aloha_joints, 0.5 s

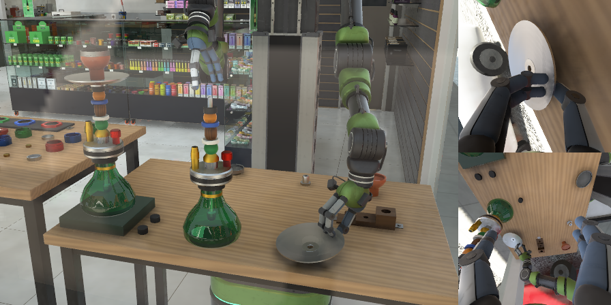R joints -12 4 135 -4 -98 -161, 466 -122 1062, 2 17 -98, -100 9 0, 126, tips 0 -72 145, 12 71 146, -12 71 147. L joints 11 29 41 5 -67 -57, 670 242 744, 50 -50 -71, -50 50 -71, 0, tips 0 20 150, 12 10 129, -12 10 129. Torso joints 677. Base. Camera 1701 315 1277, -91 -27 -31, -29 96 0
[0.188, 0.500, 0.716, 0.079, -1.168, -1.002, 0.00, 0.000, 0.020, 0.150, 0.012, 0.010, 0.129, -0.012, 0.010, 0.129, -0.210, 0.071, 2.363, -0.065, -1.718, -2.810, 1.00, 0.000, -0.072, 0.145, 0.012, 0.071, 0.146, -0.012, 0.071, 0.147, 0.677, 0.000, 0.000, 0.000]

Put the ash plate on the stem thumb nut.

[0.237, 0.408, 0.909, 0.194, -1.212, -1.089, 0.00, 0.000, -0.009, 0.138, 0.012, 0.020, 0.123, -0.012, 0.021, 0.123, -0.210, 0.071, 2.364, -0.065, -1.718, -2.809, 1.00, 0.000, -0.072, 0.145, 0.012, 0.071, 0.146, -0.012, 0.071, 0.147, 0.677, 0.000, 0.000, 0.000]
